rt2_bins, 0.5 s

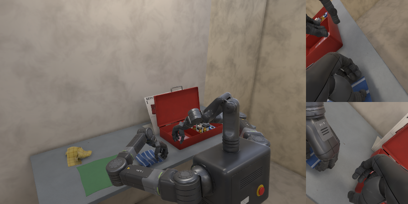R 483 -111 112, 0 0 -100, 99 15 0, 27, tips 15 26 124, 21 67 126, 4 67 125, -13 68 122, -28 69 109. L 503 9 18, 0 1 -100, 0 100 1, 30, tips 15 -24 124, 21 -69 125, 4 -69 125, -12 -69 121, -28 -72 109. Base. Camera -382 650 782, 78 -52 -34, -56 -83 -1

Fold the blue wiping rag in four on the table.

0 128 128 128 128 128 128 184 128 128 128 128 128 128 128 128 128 128 128 128 128 128 128 128 128 125 128 128 128 176 128 128 128 128 128 128 128 128 128 128 128 128 128 128 128 128 128 128
